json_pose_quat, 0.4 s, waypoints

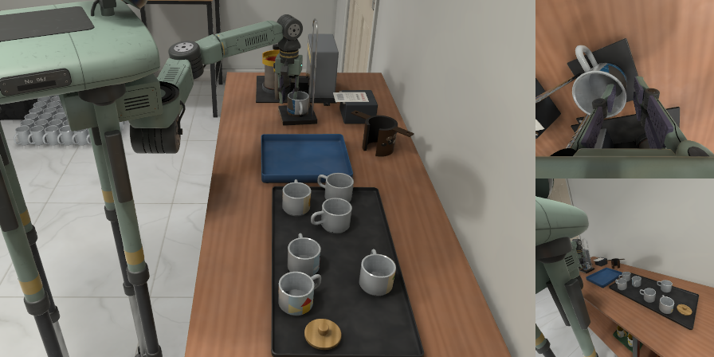R 771 327 874, 1 -1 -100, -78 63 -2, 29. Base. Camera -27 -1161 1674, 36 74 -56, 90 -43 1
{"arm": {"position": [0.771, 0.327, 0.874], "rotation": [0.003, -0.430, 0.903, -0.008], "gripper": 0.029}, "base": [0.000, 0.000, 0.000]}

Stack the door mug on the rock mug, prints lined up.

{"arm": {"position": [0.771, 0.327, 0.883], "rotation": [0.003, -0.430, 0.903, -0.010], "gripper": 0.030}}
